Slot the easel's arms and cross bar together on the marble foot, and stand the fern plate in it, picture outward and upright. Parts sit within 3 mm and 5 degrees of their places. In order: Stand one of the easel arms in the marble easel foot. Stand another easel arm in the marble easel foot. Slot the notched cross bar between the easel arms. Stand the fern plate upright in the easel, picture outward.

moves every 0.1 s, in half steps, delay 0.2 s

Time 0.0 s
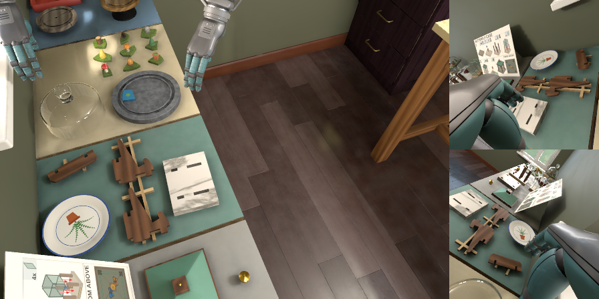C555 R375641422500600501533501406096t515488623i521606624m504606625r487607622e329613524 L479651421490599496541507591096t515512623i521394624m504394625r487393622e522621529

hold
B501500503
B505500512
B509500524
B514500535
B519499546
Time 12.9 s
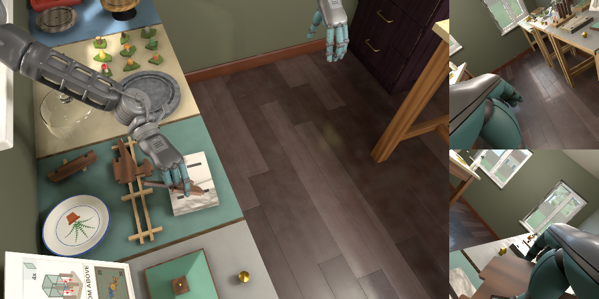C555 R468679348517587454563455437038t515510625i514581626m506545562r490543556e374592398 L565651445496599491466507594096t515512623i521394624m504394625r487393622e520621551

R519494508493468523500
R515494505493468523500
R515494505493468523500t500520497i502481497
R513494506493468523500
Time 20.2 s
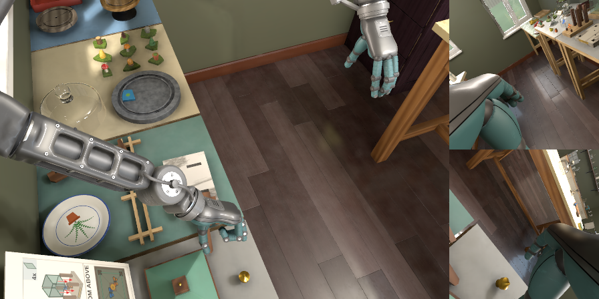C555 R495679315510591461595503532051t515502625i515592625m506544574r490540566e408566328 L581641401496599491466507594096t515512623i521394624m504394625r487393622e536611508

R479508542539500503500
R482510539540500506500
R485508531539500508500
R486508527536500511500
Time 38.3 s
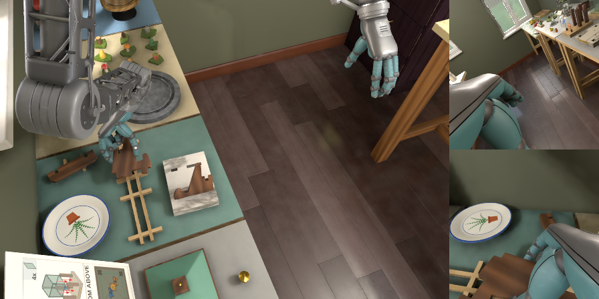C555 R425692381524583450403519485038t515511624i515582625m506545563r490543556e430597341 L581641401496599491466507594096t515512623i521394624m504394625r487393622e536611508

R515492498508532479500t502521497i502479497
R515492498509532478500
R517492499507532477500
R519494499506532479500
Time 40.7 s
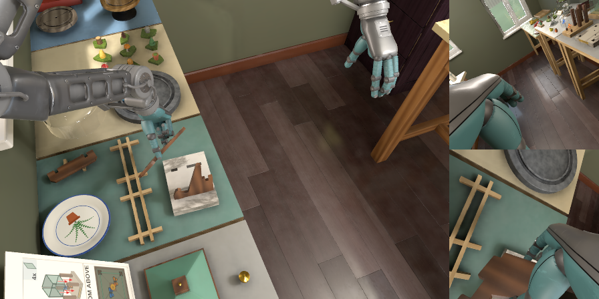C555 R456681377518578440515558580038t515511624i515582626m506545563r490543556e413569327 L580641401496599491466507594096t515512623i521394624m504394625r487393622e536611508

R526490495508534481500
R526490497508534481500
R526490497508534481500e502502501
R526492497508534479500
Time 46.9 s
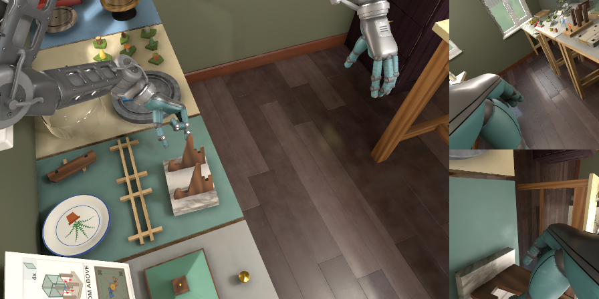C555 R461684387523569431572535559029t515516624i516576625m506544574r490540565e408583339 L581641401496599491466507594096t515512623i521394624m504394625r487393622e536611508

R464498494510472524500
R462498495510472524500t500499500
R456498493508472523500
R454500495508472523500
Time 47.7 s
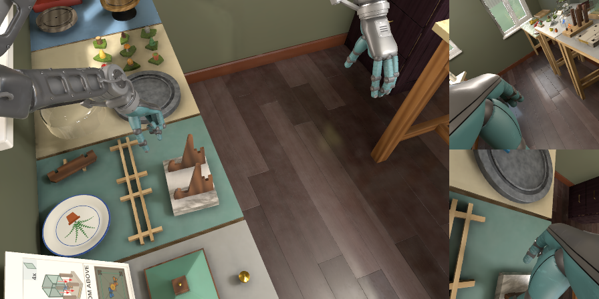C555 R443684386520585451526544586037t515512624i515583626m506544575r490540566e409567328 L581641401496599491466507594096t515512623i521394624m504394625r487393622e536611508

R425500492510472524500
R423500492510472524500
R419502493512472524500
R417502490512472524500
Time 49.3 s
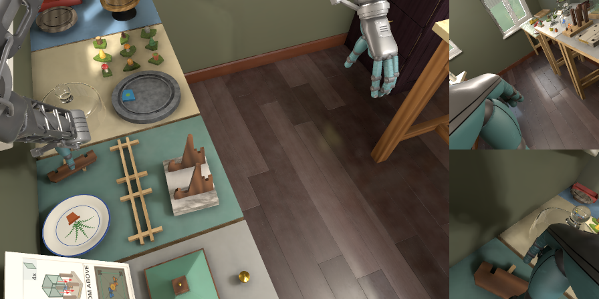C555 R385693380484598488442501581037t515512624i515583626m506544575r490540566e417569325 L580641401496599491466507594096t515512623i521394624m504394625r487393622e536611508

hold
hold
hold
hold
R506512502
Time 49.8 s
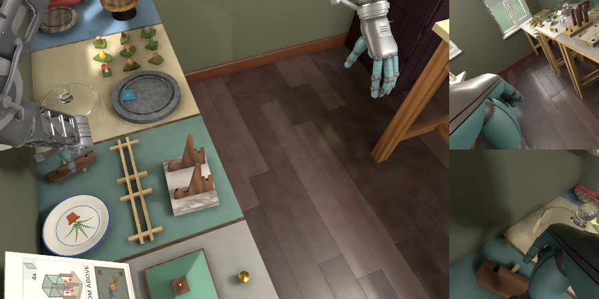C555 R385695380484598488441500581037t515512624i515583626m506544575r490540566e417570326 L580641401496599491466507594096t515512623i521394624m504394625r487393622e536611508

R508524502
R508528502
R502526501
R500524500
R500520500
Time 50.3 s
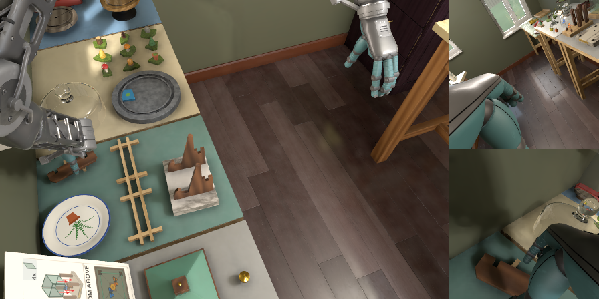C555 R386700380484598488441500581037t515512624i515583626m506544575r490540566e419575327 L580641401496599491466507594096t515512623i521394624m504394625r487393622e536611508

R501512498
hold
hold
Rt500506500i500495500
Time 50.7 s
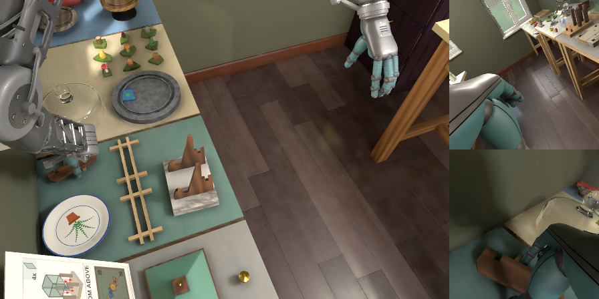C555 R386703380484598488441500581037t515512624i515583626m506544575r490540566e420577328 L581641401496599491466507594096t515512623i521394624m504394625r487393622e536611508

Rt500512500i500489500
Rt500512500i500488500
Rt500504499i500495499m500500499
Rt501516496i502483496m500500497r500500498
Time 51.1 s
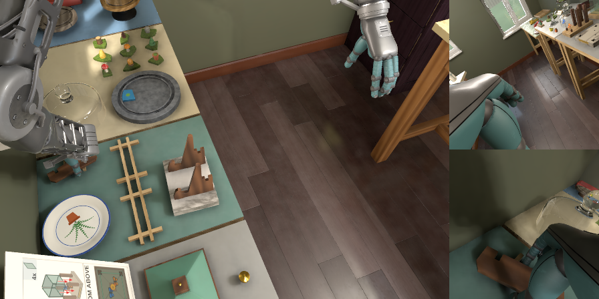C555 R386703380484598488441500581023t515521625i515574626m506543575r490540566e420577328 L580641401496599491466507594096t515512623i521394624m504394625r487393622e536611508

Rt503530490i504470489r500500497
Rt504538486i506463485m500500497r500500497
Rt503536487i505465486m500500497r500500497
Rt503535487m500500497r500500497
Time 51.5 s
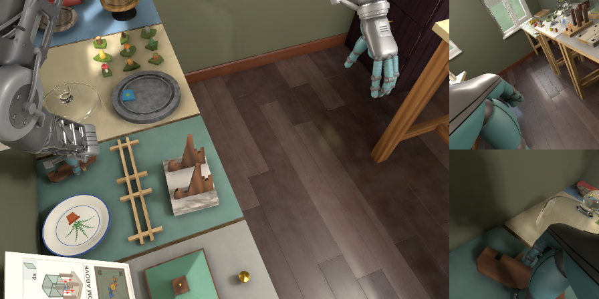C555 R386703380484598488441500581020t515523624i514571625m506544572r490540564e420577328 L580641401496599491466507594096t515512623i521394624m504394625r487393622e536611508

Rt503532489i505468489m500500497r500500497
Rt504529491i501471490m500500497r500500497
R500496500t506526492i497473491m500500497r500501497
R500484500498500501500t508525493i496475492m500500497r500501497
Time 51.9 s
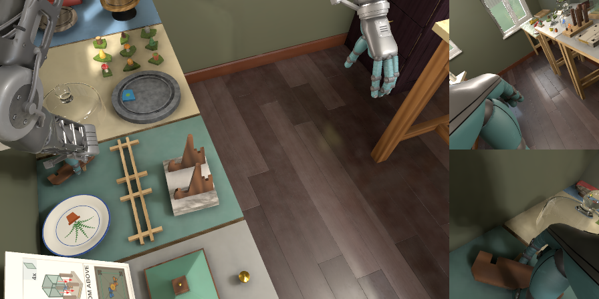C555 R386703380484598488441500581019t511523624i523571626m506544568r490540560e420577328 L580641401496599491466507594096t515512623i521394624m504394625r487393622e536611508

R502470501498502501500t508524494i500476493m500500497
R508450502493510504500t504521495i503480495r500501498
R515438500487516509500t501518496i502483496m500501498
R520440502482522511500t499515496i502485496r500502499
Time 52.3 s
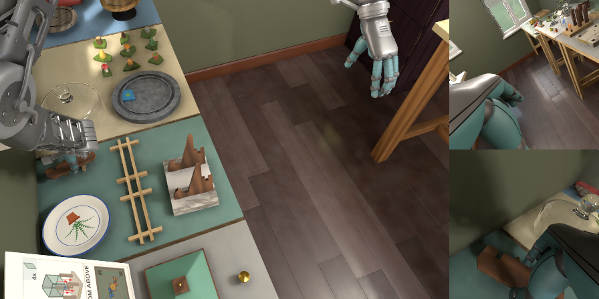C555 R387697380482597486444501583020t518523624i515571625m506544564r490541557e418572326 L580641401496599491466507594096t515512623i521394624m504394625r487393622e536611508

R525452501478526512500t499514497i502486497m500501499
R529458502475528513500t499515497i502485497
R533462501475528513500t500518496i503482496
R542462500477528514500t500520495i503481495
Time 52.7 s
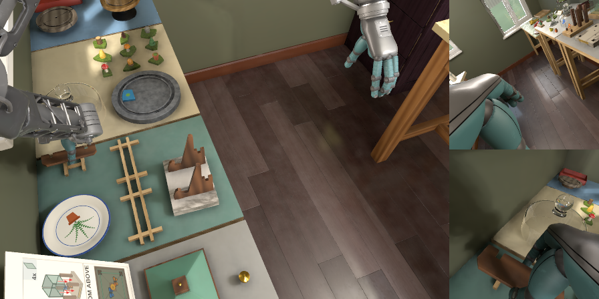C555 R391686380470592476459510590022t517522624i514572625m506545563r490543556e415564324 L580641401496599491466507594096t515512623i521394624m504394625r487393622e536611508

R548462500477526514500t501519495
R559458499475526513500
R568456497475526513500
R576452496475526513500
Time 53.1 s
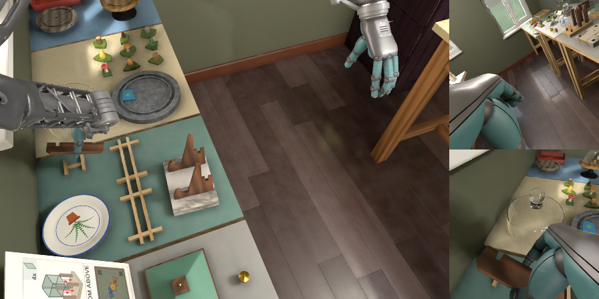C555 R401677380455583468475523594021t516522624i515572625m506545563r490543556e415561323 L580641401496599491466507594096t515512623i521394624m504394625r487393622e536611508

R583450495475526513500
R589450495473526513500
R593454494473526513500
R596460493471526512500
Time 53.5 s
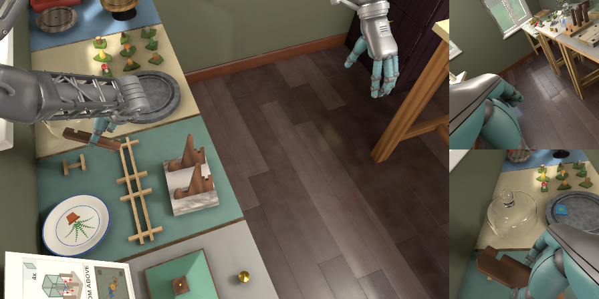C555 R418666379441572463490539592021t516522624i515572625m506545563r490543556e417560322 L580641401496599491466507594096t515512623i521394624m504394625r487393622e536611508

R598464492471524512500
R599468490471524512500t500520495e556530496
R601474488471524512500e564532496
R602478486469524512500
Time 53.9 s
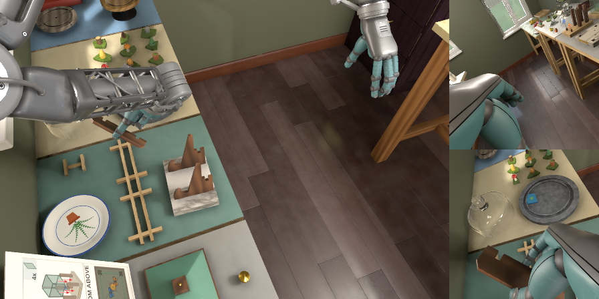C555 R438657377428558462502556583021t516522624i515572625m506545563r490543556e426565321 L580641401496599491466507594096t515512623i521394624m504394625r487393622e536611508

R601482488469522512500
R602486486471522512500
R602490486471522512500
R596494487469520512500
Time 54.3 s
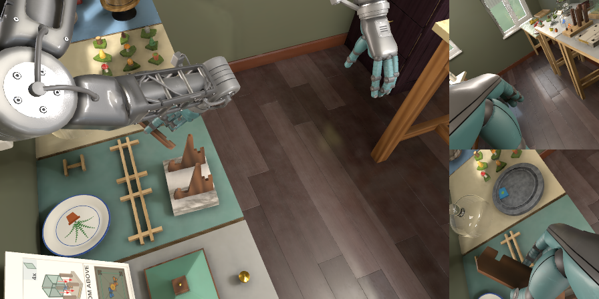C555 R459653374417543465509573568021t515522624i515572625m506545563r490543556e441572322 L580641401496599491466507594096t515512623i521394624m504394625r487393622e536611508

R587500488469520512500
R579506488470520510500
R568510489470520510500e567518522
R557516492467520511500
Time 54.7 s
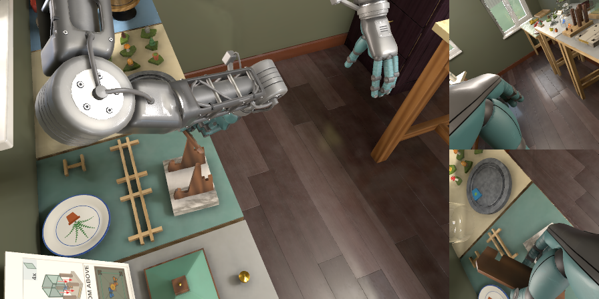C555 R478652372408527471510587548021t515523624i515572625m506545563r490543556e456579326 L581641401496599491466507594096t515512623i521394624m504394625r487393622e536611508

R544524492467520511500
R529534494469520512500
R516540494470520510500
R506550495470518510500
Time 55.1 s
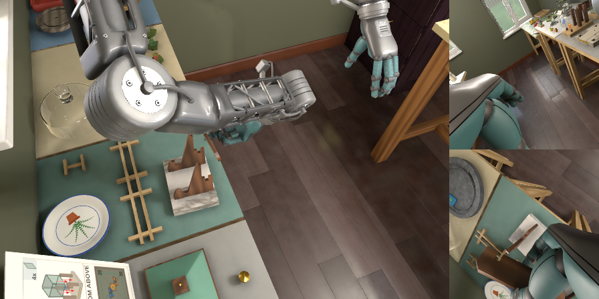C555 R487656371403513480507596526021t515523624i515572625m506545563r490543556e467583331 L581641401496599491466507594096t515512623i521394624m504394625r487393622e536611508

R497560497470518510500
R489566495474516509500
R483564493481512507500
R483550493489506503500
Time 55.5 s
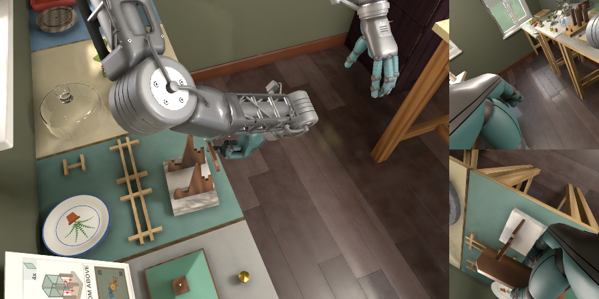C555 R487668370400501492501600505021t515523624i515572625m506545563r490543556e471589338 L581641401496599491466507594096t515512623i521394624m504394625r487393622e536611508

R487534496
R492516498
R496506499
hold
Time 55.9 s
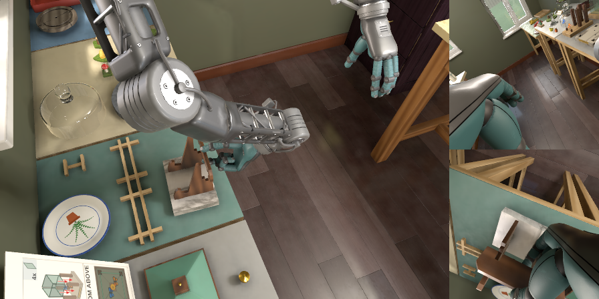C555 R484675370400499495499600499021t515523624i515572625m506545563r490543556e472593341 L580641401496599491466507594096t515512623i521394624m504394625r487393622e536611508

hold
R495506503502500501500
R491514503504502501500
R493518504
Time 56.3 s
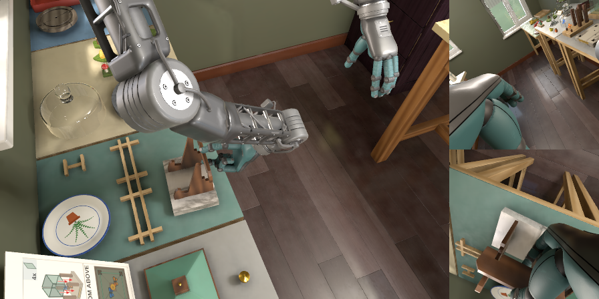C555 R484676370400500495500600500021t515523624i515572625m506545563r490543556e471593341 L581641401496599491466507594096t515512623i521394624m504394625r487393622e536611508

R498518501
R500518500
R498518499
R500518500
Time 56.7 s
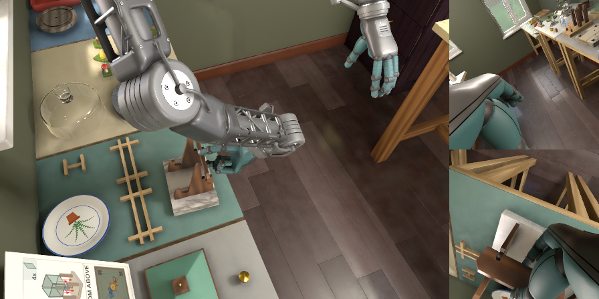C555 R482680370400499496499600501021t515523624i515572625m506545563r490543556e472595343 L581641401496599491466507594096t515512623i521394624m504394625r487393622e536611508

R500518500
R500518500
R499518502
R500518500
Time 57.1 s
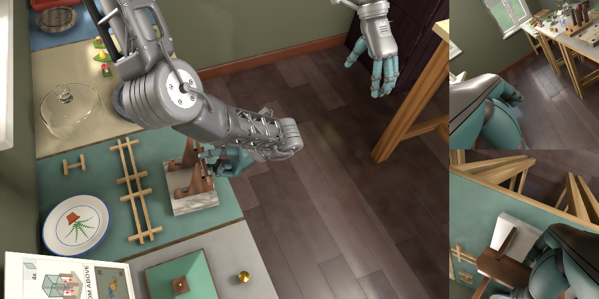C555 R482684370400499496499600501021t515523624i515572625m506545563r490543556e473596346 L580641401496599491466507594096t515512623i521394624m504394625r487393622e536611508

R500516500
hold
hold
R501500498
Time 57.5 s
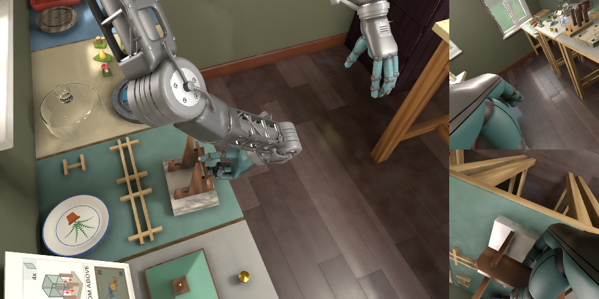C555 R482687370400499496499600501021t515522624i515572625m506545563r490543556e474598348 L580641401496599491466507594096t515512623i521394624m504394625r487393622e536611508

hold
Rt501514497i502486497
Rt500505499i501495499
Rt500499500i500501500
Rt500497500i500503500
Rt500495500i500505500
Rt500494500i500506500m500499505r500498504
Rt500496500i500503500m500499506r500497506
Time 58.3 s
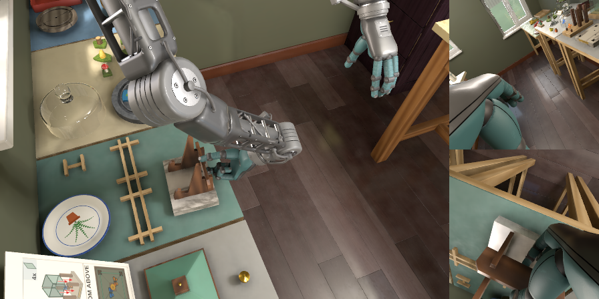C555 R482687370400499496499600501025t515520624i515574625m506545563r490543556e474598348 L580641401496599491466507594096t515512623i521394624m504394625r487393622e536611508

Rm500500506r500498507
R502500501t500496500i500504500m500500506r500499506
R516500501m500500505r500500504
R535498496501500498500m500499504
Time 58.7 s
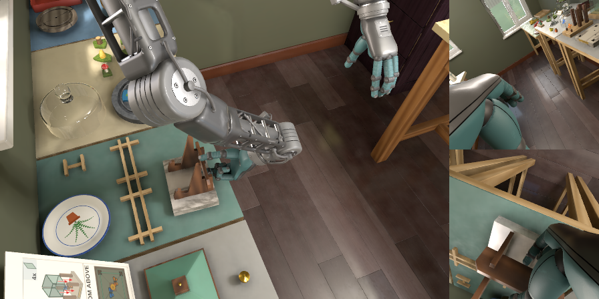C555 R482687370400499496499600501032t515515624i515578625m506544569r490540562e474598348 L580641401496599491466507594096t515512623i521394624m504394625r487393622e536611508

R554494480502498494500m500500502r500500501e536488513
R561490464500496492500r500500501
R551488455501496490500
R531490453501498488500
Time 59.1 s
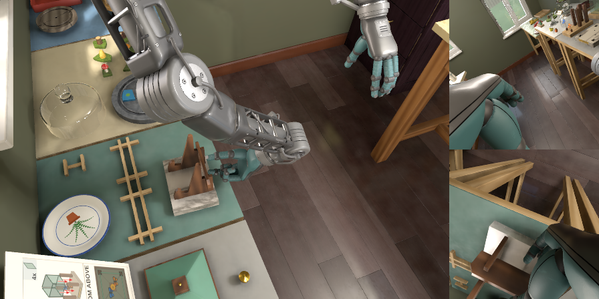C555 R490686367400502495502600502037t515512624i515582625m506544574r490540565e480596351 L580641401496599491466507594096t515512623i521394624m504394625r487393622e536611508

R516490446501498488500
R512490451501496488500
R509494471
R503498488
